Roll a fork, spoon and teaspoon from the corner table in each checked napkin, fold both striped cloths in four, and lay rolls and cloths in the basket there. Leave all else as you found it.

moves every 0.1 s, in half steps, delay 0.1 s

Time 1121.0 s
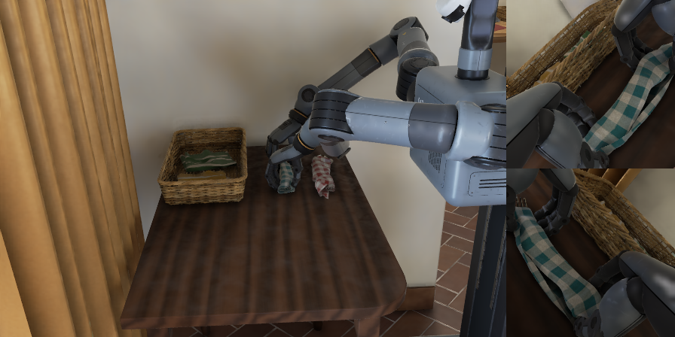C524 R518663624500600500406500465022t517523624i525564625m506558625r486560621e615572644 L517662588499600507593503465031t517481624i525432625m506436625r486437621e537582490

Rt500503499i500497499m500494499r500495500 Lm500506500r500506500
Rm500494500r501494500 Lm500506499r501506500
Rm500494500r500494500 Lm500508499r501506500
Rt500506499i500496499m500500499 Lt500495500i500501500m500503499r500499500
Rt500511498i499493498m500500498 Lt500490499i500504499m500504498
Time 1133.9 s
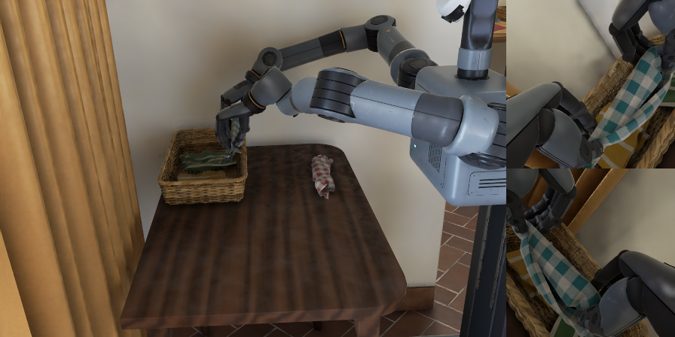C524 R480630621486599500407487465004t517532623i524558625m506547623r487548621e594569644 L479629584486599507592516465001t517466623i524447624m506451625r487452621e537571486

R461514496499498508500 L462514498501500508500
R462522498501498508500 L464520498501500508500e501512512
R464530498501500508500e467504494 L464526498499500508500e502518516
R468536498501500508500 L466530498499498508500e502526516
R468538498501500508500 L470538497501500508500
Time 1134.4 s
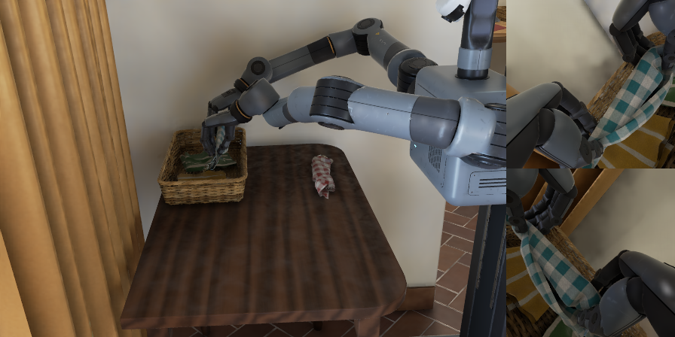C524 R469635621480598499408481465004t517532623i524558625m506547623r487548621e585571643 L469635584479598506591522465001t517466623i524447624m506451625r487452621e537576489

R472542499501498506500 L472538499501500508500
R484526500 L482524500
R496510500
R502500500502500502500
hold
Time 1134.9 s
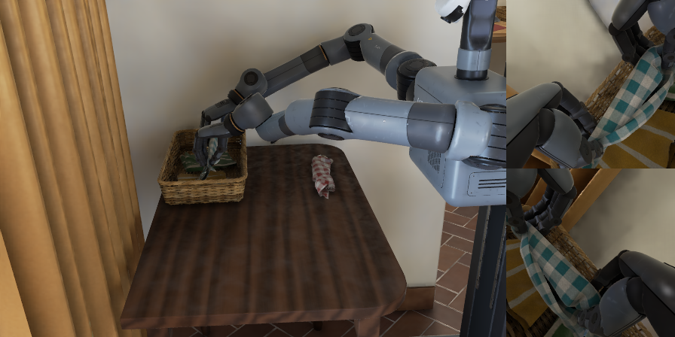C524 R464642621476597499409478465004t517532623i524558625m506547623r487548621e579575642 L463642584475597506590526465001t517466623i524447624m506451625r487452621e538582492

hold
hold
hold
R502498498
hold
hold
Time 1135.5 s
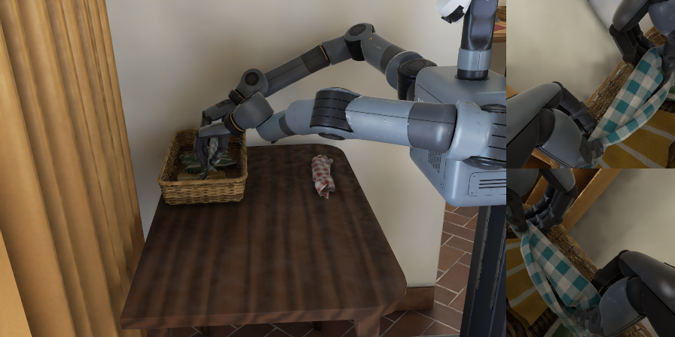C524 R464642621476597500409478465004t517532623i524558625m506547623r487548621e579574642 L464641584475597506590526466001t517466623i524447624m506451625r487452621e538582492

hold
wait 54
R494506499500500502500 L494508499502500502500
R486514500 L488516499
R482520500500498504500 L486520500500500504500
R482520500 L486520500500500504500
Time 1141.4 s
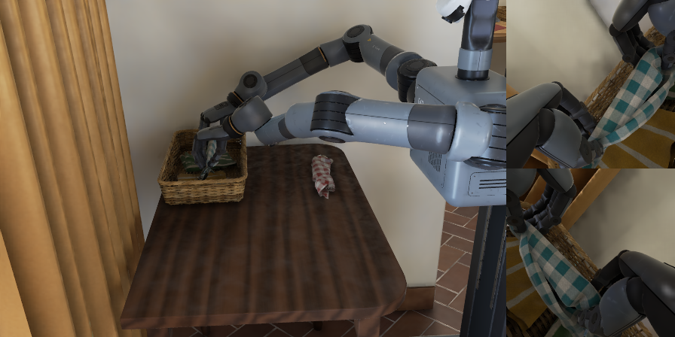C524 R462644621475597500409476465004t517532623i524557625m506547623r487548621e578576642 L462644584474596507590527466001t517466623i524447624m506451625r487452621e538584492

R484520500500500504500 L486520500500500504500
R484518498500500504500 L486518500502500504500
R486520498500500504500 L486518498502500504500
R484518500500500504500 L486518500500500504500
R484518500t501511497 L486518500
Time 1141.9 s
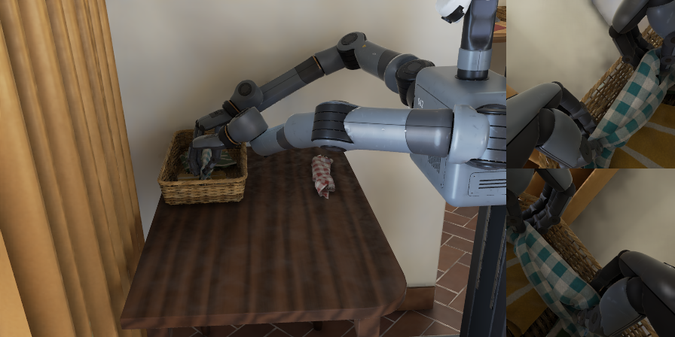C524 R457650620471596500410473465002t517533623i524556625m506547624r487548621e574581641 L458649584470595508589530466000t517466623i524447624m506451625r487452621e538590494

R486518500500500502500 L486520500502500502500
R486520500 L486520500
R486520500500500502500 L486520498502500502500
R486522500t500511497 L486518500
R488520499500498502500 L488518499500500502500
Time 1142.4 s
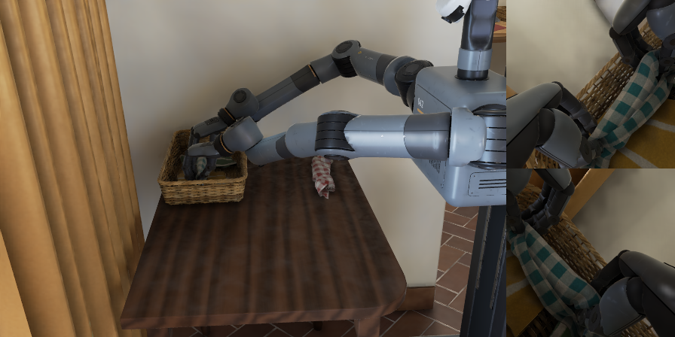C524 R453656621470595500411472465002t518533623i524556625m506547624r487548621e570586640 L454655584469595509589532467000t517465623i524447624m506451625r487452621e540596497

R492512497 L492514499500500502500
Rm500497499 L496510496
R500500498
Ri499492498
hold
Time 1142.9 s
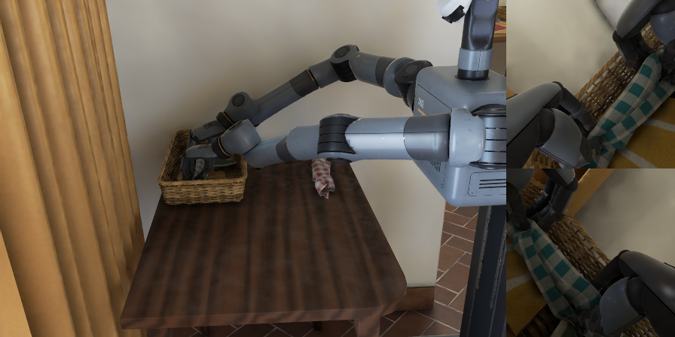C524 R451658621469595499411471465002t517533623i524556625m506547624r487548621e569590639 L452656584468594509588533467000t518464622i524446624m506450626r487452621e541598499

hold
Rt501512497i499491497
Rm500497499
L500508498
Rt501513496
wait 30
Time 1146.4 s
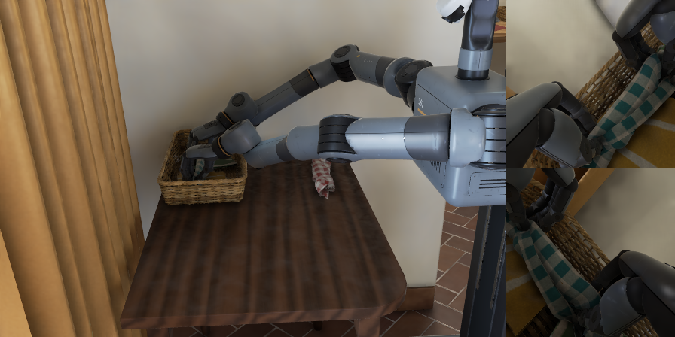C524 R451658620469595499411471465002t517533624i524556625m506547624r487548621e569590639 L452656584468594509588533467000t518464622i524446624m506450626r487452621e541598499

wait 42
Lt500493498
R498498498t500506498i500498499m500506500r499507501 Lt500499500i500499500m500498499r499493500
R496498498t500496500i501509500m500516501r498520502 Lt499507501i501490500m500487499r499487501
Rt500490500i501514500m500521501r498520500 Lt499513501i501486500m500483499r498477502
R498498500t500489500i501514499m500514500r499513499 L500504500t499515502i501487500m500487499r499485500
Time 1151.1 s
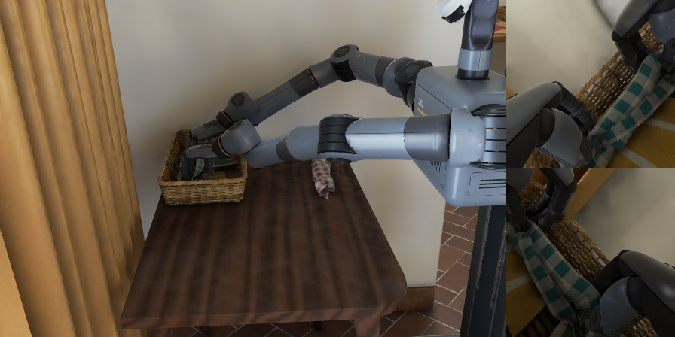C524 R451658620469595499411471464007t517533623i525558625m506553625r487556622e569589639 L452656584468594509588533467002t518462622i524443624m506445625r487445622e541598499

R498496500t500492500i501507499m500509499r499507498 Lt498516502i501493500m500491500r499493498
R498496500500502500500t500497500i500502500r500503499 Lt497515502m500496500r500498498
Rt499500500m500503500 Lt497516502
Rt500501500 L502506498t497516502r500499500
Lt497516502
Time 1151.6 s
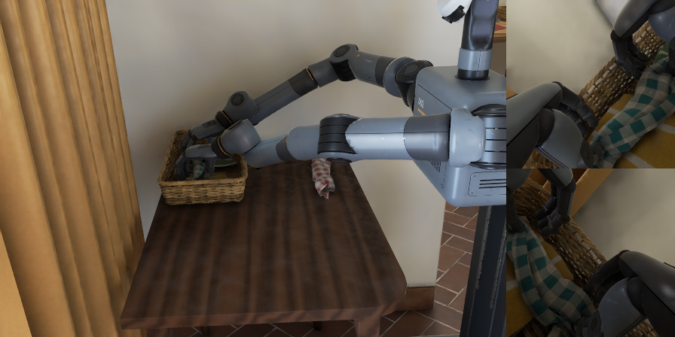C524 R451657620469595500411471465032t517522623i526571625m506570624r485571621e568589639 L452656584468594509588533467024t518471622i526430624m506430624r485430621e542598499

Lt496516502
Lt496516502
Lt496517502
hold
Lt495517501
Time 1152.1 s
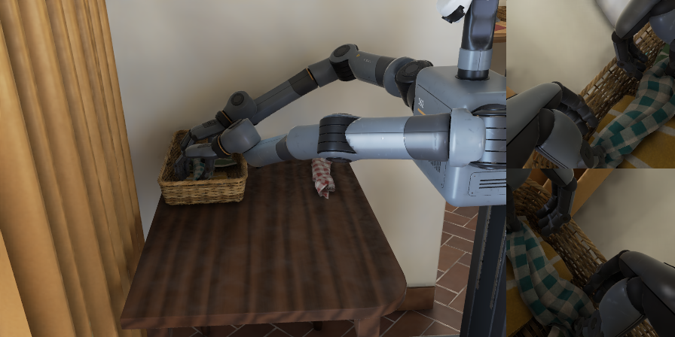C524 R451657620469595500411471465032t517522623i526571625m506570624r485571621e568589639 L452655584468594509588533467027t518474623i526430624m506430624r485430621e541598499

Lt495517501
R498498500 L502510498
R500490500 L504502498t495518501e498490496
R502482500 L504492498e495482494
R502478498 L504486496
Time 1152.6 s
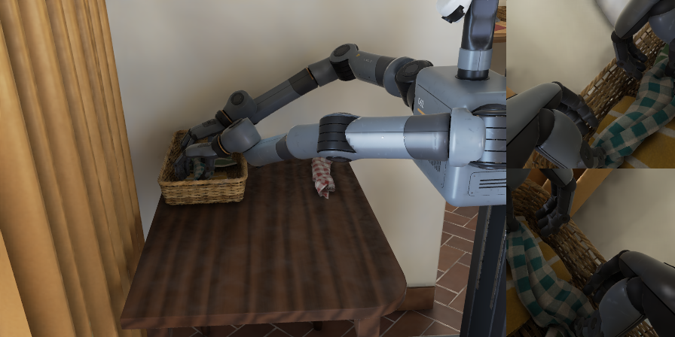C524 R451656621469595500411471465032t517522623i526571625m506570624r485571621e569587639 L452655584468594509588533467037t515484624i526430624m506430624r485430621e541596499

R502476498 L504478498t502493500
R502476500 L504476500t503487499
R502476502 L504476502t503487499
R502478500 L502476500
R502478500 L504478502
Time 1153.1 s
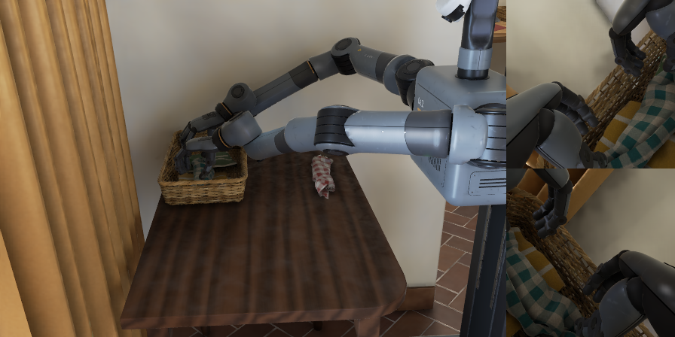C524 R451650620469595500411471465032t517523623i526571625m506571624r485571621e569584639 L453650583468594509588533467032t516479624i526430624m506430624r485430621e540592497

R502476500 L502478500
R502478500 L502478500
R502486500 L502486498
L502496500
hold
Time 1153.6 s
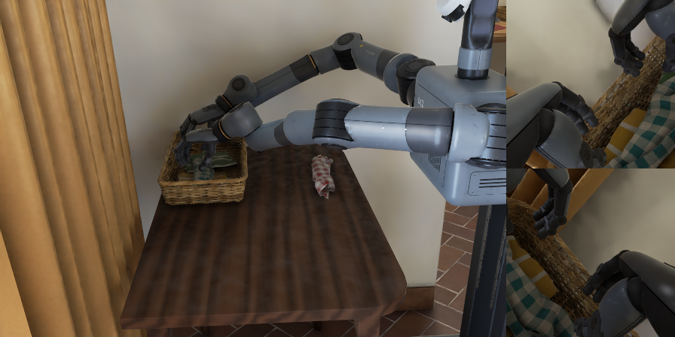C524 R452644620469595500411471465032t517523623i526571625m506571624r485571621e571580639 L454644583468594509588533467030t516477623i526430624m506430624r485430621e539589495

hold
hold
R500500498
Re502518504
Re505528506
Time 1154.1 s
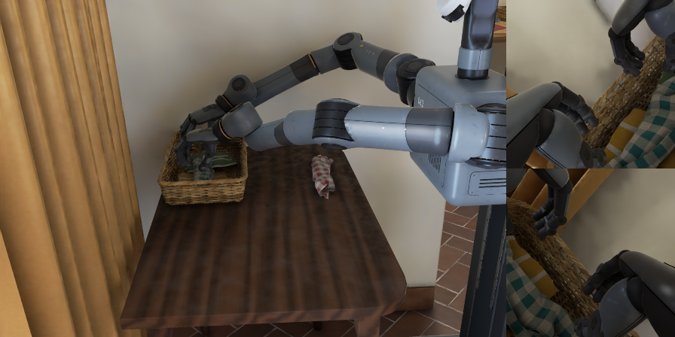C524 R452644620469595500411471465032t517523623i526571625m506571624r485571621e571580639 L454644584468594509588533467030t516477623i526430624m506430624r485430621e539589495

Re505530506
Re507526505
Re502530504
Re505532506
Re504532504 Le500500502
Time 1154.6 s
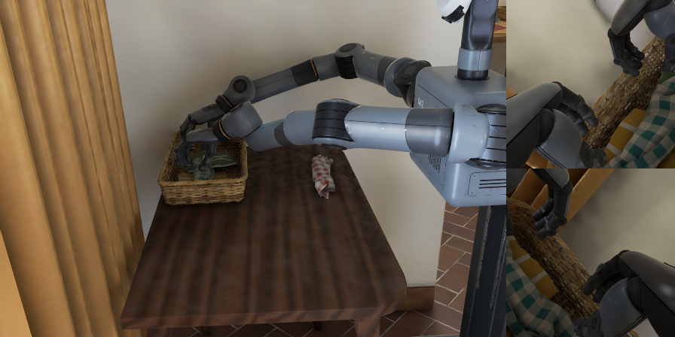C524 R451644620469595500411471465032t517523623i526571625m506571624r485571621e572588641 L454644584468594509588533467030t516477623i526430624m506430624r485430621e539589495

Re504534502 Le500500502
Re502538500
Re506536499
Re504538498
Re504542496
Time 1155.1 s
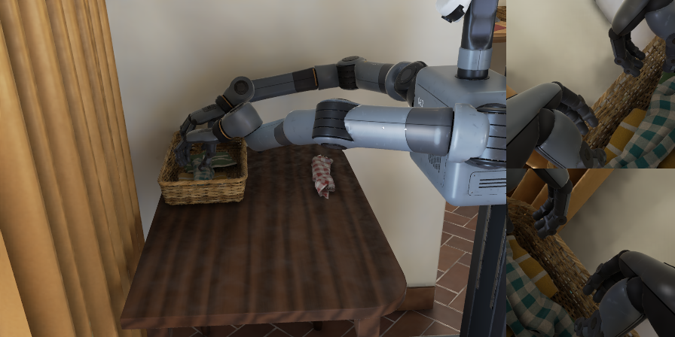C524 R452645620469595500411471465032t517523623i526571625m506571624r485571621e573600641 L454644584468594509588533467030t516477623i526430624m506430624r485430621e539589495

Re499546492
Re501550490
Re498552486
Re498550484
Re496550480
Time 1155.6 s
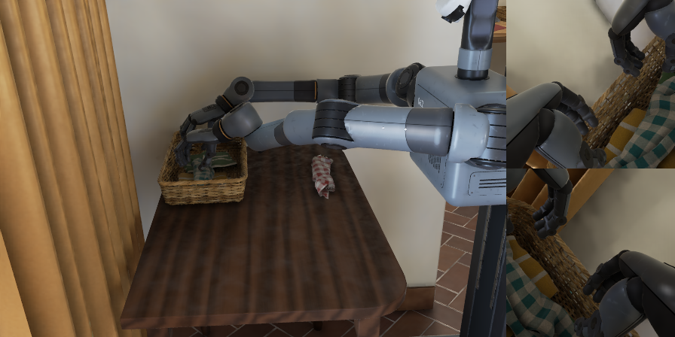C524 R451645620469595499411471465032t517523623i526571625m506571624r485571621e573613638 L454644584468594509588533467030t516477623i526430624m506430624r485430621e539589495

Re493554475
Re491552471
Re490552465
Re487552461
R512480503502500498500t500495500i501506500m500506500r499506500e491530477 L510482499500500498500t500507500i501493500m500493500r499493500
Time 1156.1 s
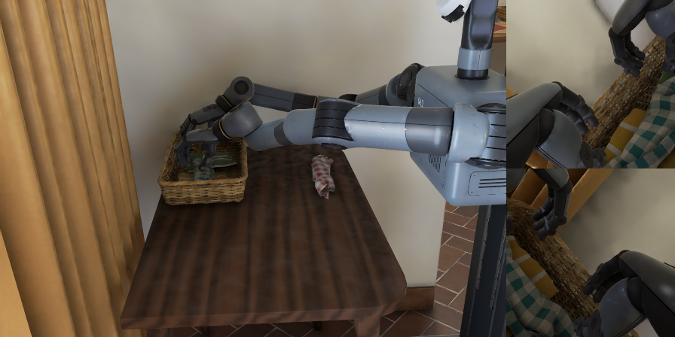C524 R451644620469595499411471465032t517523623i526571625m506571624r485571621e571625631 L454644584468594509588533467030t516477623i526430624m506430624r485430621e539589495

R529444507501500492500t500489500i501511500m500512500r499512500e501492506 L528448497499498492500t500512500i501488500m500488500r499488500
R548430511501500490500t500484500i501515500m500516500r499516500e513472525 L544436495499498488500t500516500i502484500m500484500r499487501
R560448511501500488500t500482500i502516500m500517500r499516500e526476529 L558454495497500488500t500518500i502483500m500483500r499484500
R566474511499502488500t500485500i501514500m500514500r499513500e537488528 L566478496497500488500t500515500i501486500m500486500r499486500e497456472
R572488512499504488500m500508500e550496529 L570490498499500488500e497462472
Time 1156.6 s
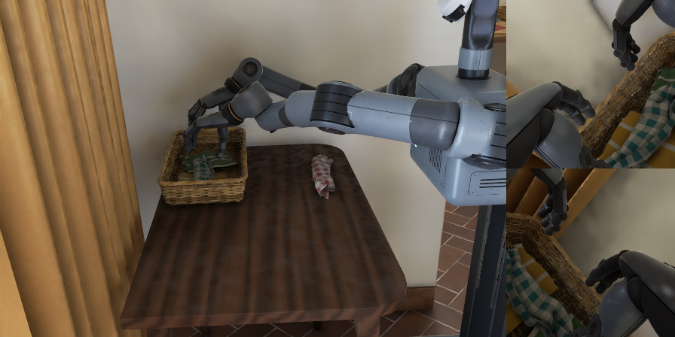C524 R463632623477597500409478465070t517504624i527590625m506590625r484590621e573625632 L464633583475597508591526467070t516496624i528410625m506410625r484411621e537579490

R584494510499504488500e560498527 L578494497499502488500e499468472
R591494508499502488500e565498525 L586494498499502488500e499472474
R593494507501502488500r500501500e567498520 L590496498499500488500r500499500e500476480
R592498510499504488500 L588498498499500488500e502476484
R590502510499504488500 L586502498499500488500
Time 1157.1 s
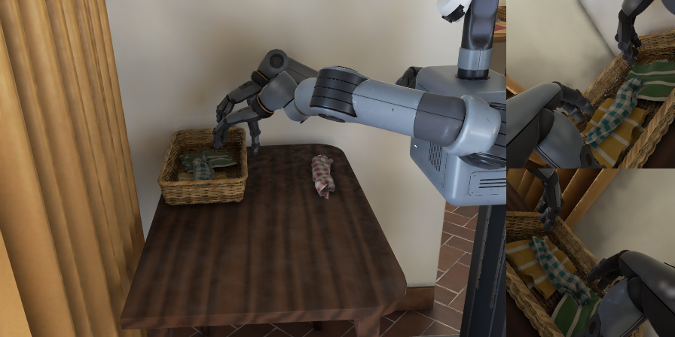C524 R489631626488599500406489469081t517498624i528595625m506595625r483596621e594625640 L490631582486599507593515466081t516503623i528405624m506405625r483405621e537569482

R589504508499504490500 L585504500499500490500
R587506508499504492500 L582508499499500490500
R587512506499504492500 L582512499499502492500e502492498
R585518506499504492500 L580518499499502492500e502494502
R585524506499504492500 L580524499499500492500e500500504
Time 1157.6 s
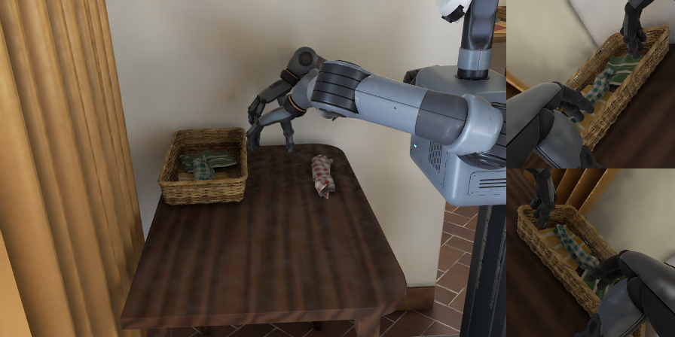C524 R511633628494600500404495473081t517498624i528595625m506595625r483596621e610627640 L511633582493600507593509465081t516503623i528405624m506405625r483404621e537567480

R585528506499504492500 L580528499499500492500e501504508
R583530507499504492500 L578528499499500492500e501504510
R579534505499504494500 L574530497499500494500
R577538503 L572536498
R577544503500502498500 L572544498
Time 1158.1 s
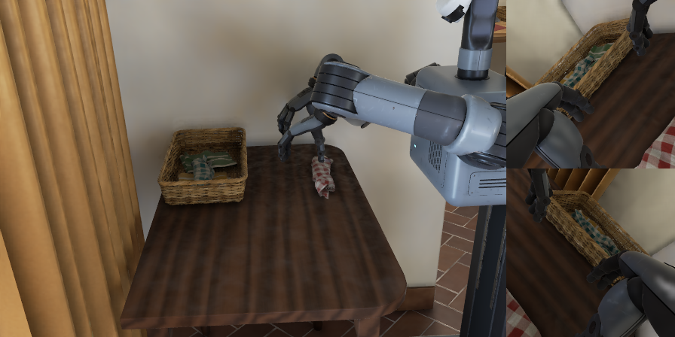C524 R534641630499600500403500477081t517498624i528595625m506595625r483596621e631633633 L532641581499600507594503465081t516503623i528405624m506405625r483404621e537568482

R573552504 L568550496e503518528
R555542502500502500500 L552542498e503514522
R526520501 L524520499e501506510
R504504500500500498500
hold
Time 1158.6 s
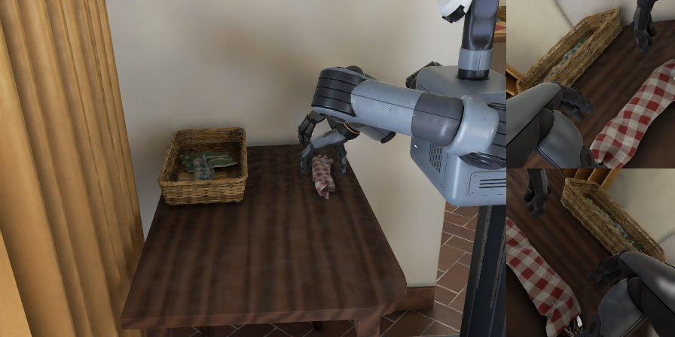C524 R548650630499600500402499478081t517498624i528595625m506595625r483596621e648637619 L545650581499600507594503465081t516503623i528405624m506405625r483404621e538572488

R498500500
R502508496500504500500t500498500i500502500m500502500r500502500 L498506504t501504500i500496500m500496500r500496500
R504524485500510500500 L497522508
R504532481500514500500 L495534511
R504534483500516500500 L495534509
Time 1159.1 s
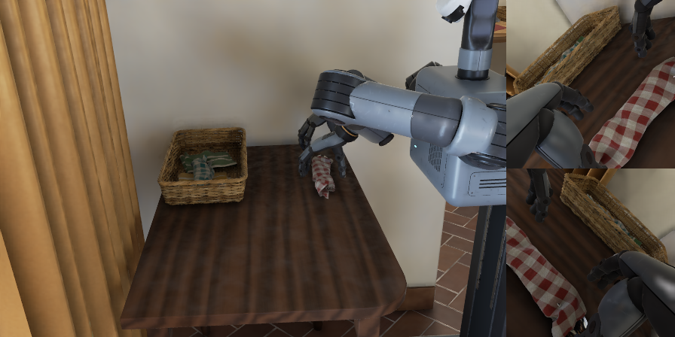C524 R548653628500600500401500483085t517496624i528597625m506597625r483597621e649638618 L545653582500600507594503465089t517506623i528401624m506401625r483401621e538573489

R503530488500514500500 L497528506m500499500
R501526494500508500500 L498524502
R502524498500504500500 L500522500
R500520500 L500520500
R500518500 L500518500e500504504
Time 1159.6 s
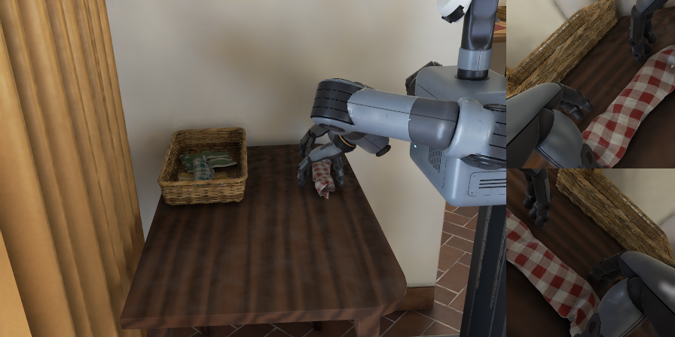C524 R549661626500600500400500492085t517496624i528597625m506597625r483597621e653640612 L544660584500600507594503465090t517507623i528401624m506400625r483401621e538578492

R500516500 L500514500e500500502
R500510500 L500508500
R500504500
hold
Lt500499500
Rm500501500
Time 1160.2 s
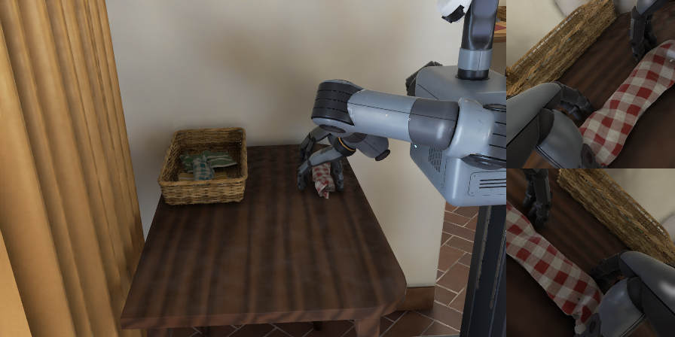C524 R549663626500600500400500492085t517495624i528597625m506597625r483597621e653640610 L544663584500600507594503465090t517506623i528401624m506400625r483401621e538579493

Rt500506500i500495500m500494500r501494500 Lt500494500i499507500m500506500r500505500
Rt500511500i499490500m500489500r501489500 Lt500488500i499513500m500511500r501510500
Rt500512500i499489500m500488500r501488500 Lt500487500i499513500m500512500r501511500
Rt500511500i499490500m500488500r501488500 Lt500486500i499513500m500512500r501511500
R500502500t500511500i499489500m500488500r501488500 Lt500485500i499513500m500512500r501511500
Rt500511500i499489500m500488500r501489500 L498504500t500485500i499512500m500512500r501511500
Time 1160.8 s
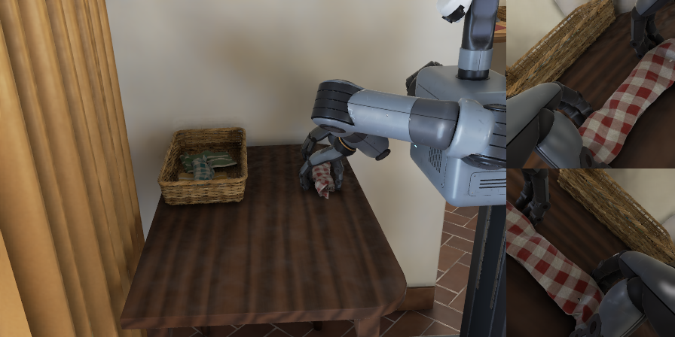C524 R549663626500600500400500492056t517510624i527582625m506581624r484580621e653640610 L544663584500600507594502465058t517493623i527421625m506417624r484417621e538579493

Rt500510500i499490500m500495500r500495500 L498504500500500500500t500487500i500505500m500512500r501512500
Rt500508500i499494500m500495500r500496500 Lt500488500i500505500m500505500r500505500
Rt500503500i500496500 Lt500490500m500505500r500505500
Rt500504500 Lt501498500m500501500r501506500
Rt501503499i500496499r500496500 Lt501494499i500504499m500503499r501507500
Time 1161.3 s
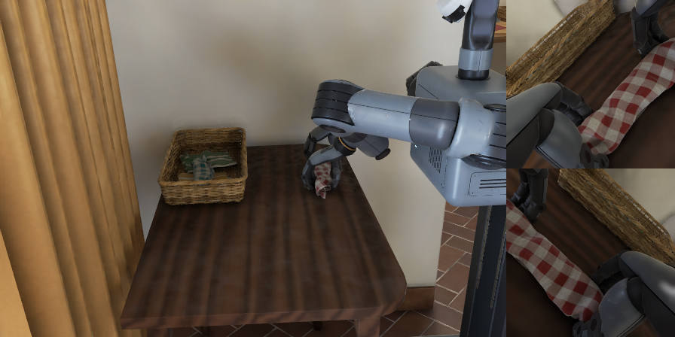C524 R549663626500600500400500492039t516518624i526574625m506572624r485572621e653640610 L544662584501600507594502465038t516483624i526429625m506428625r485429621e538579493

Rt501507499i499493499m500499500r501494500 Lt501492499i500505499m500503499r501506500
Rt501509499i499493499m500498500
Rr500497500 Li500503500m500502500
Rt500504500i500498500m500498500r500497500 Lt500494499i500503500m500502500r500502500
Rt500499500i500501500m500499500r500497500 Lm500502500r500502500
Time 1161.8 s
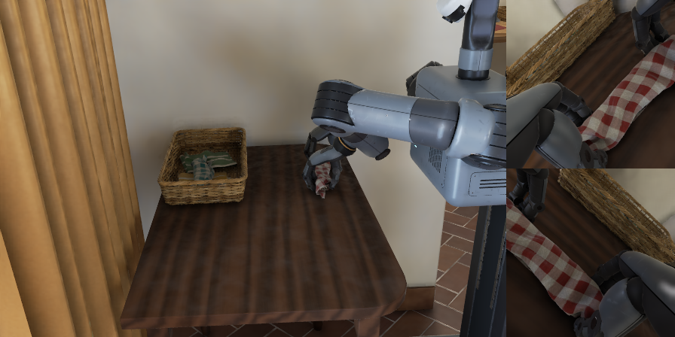C524 R549663626500600500400500492030t517523623i525567624m506571625r486567621e653640610 L544663584500600507594502465029t517478623i525434624m506431624r486435621e538579493

Ri500501500m500499500r500497500 Lt500495500i500503500m500502501r500503500
Rt499500500m500499500r500499500 Lt500497500i500502500m500502500
Rr500499500 Lt500498500r500502500
Rt500501500 Lr500502500
Ri500499500 Lt500499500m500501500
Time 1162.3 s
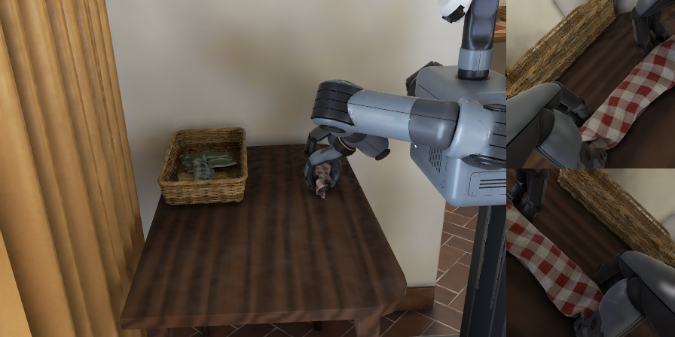C524 R549663626500600500400500492030t517522623i525568624m506569625r486565621e653640610 L544663584500600507594502465026t517477623i525435624m506434624r486438621e538579493

Li500501500
Lm500500501
Rt500504500i500498500m500499500r500498499 Lt500496500i500503500m500501501
Rt500508499i500496500m500498500 Lt500493499i500505499m500502500r500501500
Ri500496499m500498499 Lt500492499i500505499m500503499
Rt500508498i500496499m500497499 Lt500492499i500506499m500503499r500502500
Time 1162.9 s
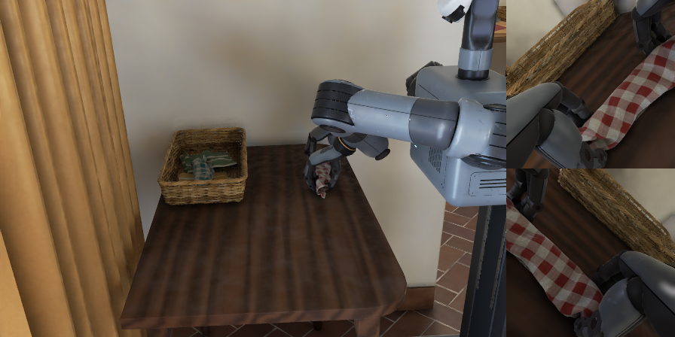C524 R549663626500600500400500492027t517523623i525565624m506568624r486564621e653640610 L544663584500600507594502465025t517477623i525436625m506435625r486440621e538579493

Rt500507499
Ri500498500m500498500 Lt501491499m500502500r500502499
Li499506499m500502500r500502499
Rt501504499i500498500m500498500 Lt500492499
Ri500497500m500498500 Lt500491499m500503500r500502500
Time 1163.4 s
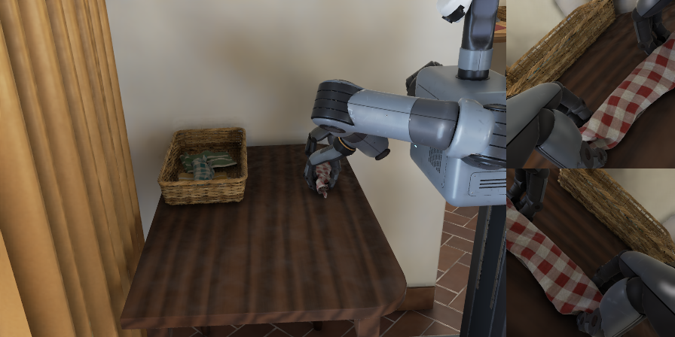C524 R549663626500600500400500492017t517530623i525562624m506566624r486563621e653640610 L544662584500600507594502465023t517477624i525436625m506437624r486441621e538579493

Rm500498500 Lt500491498r500503500
Rt500503500m500498500 Li499507498
Rt500503500m500498500 Lt500490498m500503499
Rt500503500i500498500m500498500 Lr500502499
Rt500504499i500497499m500497499
